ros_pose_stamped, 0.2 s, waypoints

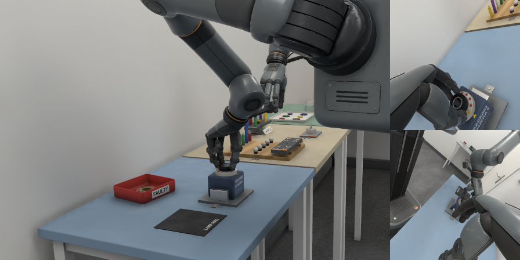R 488 -306 212, 0 1 -100, -27 96 2, 72, tips 16 2 124, 28 91 125, 6 91 125, -13 40 66. L 467 -25 97, 1 0 -100, -98 18 -1, 33, tips 19 -23 123, 26 -73 124, 6 -71 124, -14 -43 56. Base. Camera -288 897 420, 67 -72 -19, -73 -68 -4
right_pose: {position: {x: 0.4877, y: -0.3061, z: 0.2124}, orientation: {x: 0.139, y: -0.990, z: -0.008, w: 0.001}}
right_gripper: {position: 0.0724}
right_thumb: {thumb_x: 0.0164, thumb_y: 0.0021, thumb_z: 0.1237}
right_index: {index_x: 0.0276, index_y: 0.0907, index_z: 0.1248}
right_middle: {middle_x: 0.0056, middle_y: 0.0912, middle_z: 0.1247}
right_ring: {ring_x: -0.0131, ring_y: 0.0400, ring_z: 0.0664}
left_pose: {position: {x: 0.4665, y: -0.0245, z: 0.0971}, orientation: {x: -0.641, y: 0.767, z: -0.005, w: 0.005}}
left_gripper: {position: 0.0326}
left_thumb: {thumb_x: 0.0190, thumb_y: -0.0227, thumb_z: 0.1230}
left_index: {index_x: 0.0259, index_y: -0.0730, index_z: 0.1243}
left_middle: {middle_x: 0.0056, middle_y: -0.0707, middle_z: 0.1241}
left_ring: {ring_x: -0.0135, ring_y: -0.0425, ring_z: 0.0563}
base: {forward: 0.0000, left: 0.0000, turn_left: 0.000}

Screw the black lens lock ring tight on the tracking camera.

right_pose: {position: {x: 0.4869, y: -0.3069, z: 0.2125}, orientation: {x: 0.143, y: -0.990, z: -0.003, w: 0.000}}
right_gripper: {position: 0.0738}
right_thumb: {thumb_x: 0.0164, thumb_y: 0.0013, thumb_z: 0.1236}
right_index: {index_x: 0.0276, index_y: 0.0909, index_z: 0.1247}
right_middle: {middle_x: 0.0056, middle_y: 0.0914, middle_z: 0.1247}
right_ring: {ring_x: -0.0132, ring_y: 0.0400, ring_z: 0.0665}
left_pose: {position: {x: 0.4658, y: -0.0258, z: 0.1027}, orientation: {x: -0.640, y: 0.768, z: -0.006, w: 0.004}}
left_gripper: {position: 0.0429}
left_thumb: {thumb_x: 0.0188, thumb_y: -0.0153, thumb_z: 0.1232}
left_index: {index_x: 0.0270, index_y: -0.0796, index_z: 0.1244}
left_middle: {middle_x: 0.0056, middle_y: -0.0783, middle_z: 0.1243}
left_ring: {ring_x: -0.0135, ring_y: -0.0415, ring_z: 0.0583}
